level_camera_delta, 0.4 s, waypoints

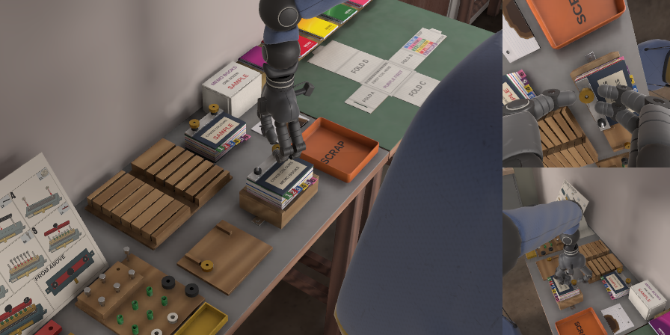R 64 1114 1287, 0 100 -1, 43 -1 -90, 31, tips 0 -27 159, 15 27 160, -15 25 160. Base. Camera 2028, 0 67 74, 100 0 0

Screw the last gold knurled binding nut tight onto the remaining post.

R491476483500493500499t500500500i500499500m500500500 B500500500
